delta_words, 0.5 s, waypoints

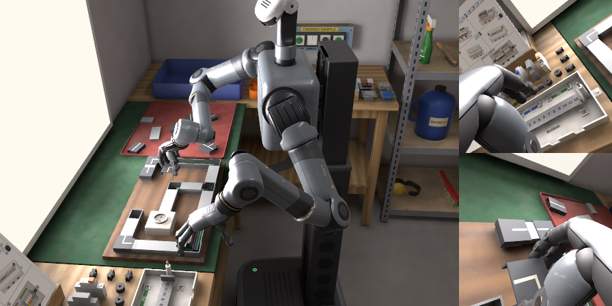R -254 953 1398, -2 100 -2, -61 0 79, 53, tips 17 11 124, 27 81 125, 6 81 124, -13 42 56. L -88 815 856, 0 100 0, 100 0 0, 96, tips 17 13 122, 29 -106 123, 6 -107 125, -18 -107 121. Base. Camera 1839, -2 54 84, 100 4 0

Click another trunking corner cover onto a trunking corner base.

R right 14 down 8 near 54 tipaway 0 close 15t502533493i499482497m500483496r500500500 L right 0 tipaway 0 B500500500
